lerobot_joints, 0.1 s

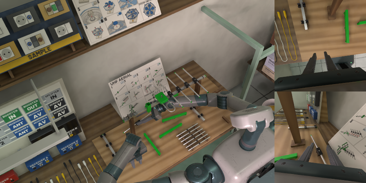R joints 57 13 -76 72 -102 27 -23, 728 168 68, 34 80 -50, 92 -39 0, 56. L joints 78 71 -91 131 79 -83 61, 432 357 130, 0 0 -100, 0 -100 0, 34. Torso joints 753. Base. Camera -243 660 1666, 57 -30 -77, -53 -85 -6
{"right_j1.pos": 57.2, "right_j2.pos": 12.8, "right_j3.pos": -76.2, "right_j4.pos": 72.2, "right_j5.pos": -102.4, "right_j6.pos": 26.9, "right_j7.pos": -22.9, "right_grip.pos": 44, "left_j1.pos": 78.3, "left_j2.pos": 70.9, "left_j3.pos": -90.8, "left_j4.pos": 131.4, "left_j5.pos": 79.0, "left_j6.pos": -83.4, "left_j7.pos": 61.1, "left_grip.pos": 27, "t1.pos": 753.5, "forward.pos": 0.0, "left.pos": 0.0, "turn_left.pos": 0.0}

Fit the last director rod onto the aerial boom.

{"right_j1.pos": 55.7, "right_j2.pos": 11.8, "right_j3.pos": -76.1, "right_j4.pos": 69.4, "right_j5.pos": -99.9, "right_j6.pos": 25.7, "right_j7.pos": -27.3, "right_grip.pos": 44, "left_j1.pos": 78.3, "left_j2.pos": 70.9, "left_j3.pos": -90.8, "left_j4.pos": 131.4, "left_j5.pos": 79.0, "left_j6.pos": -83.4, "left_j7.pos": 61.0, "left_grip.pos": 27, "t1.pos": 753.5, "forward.pos": 0.0, "left.pos": -0.2, "turn_left.pos": 0.0}
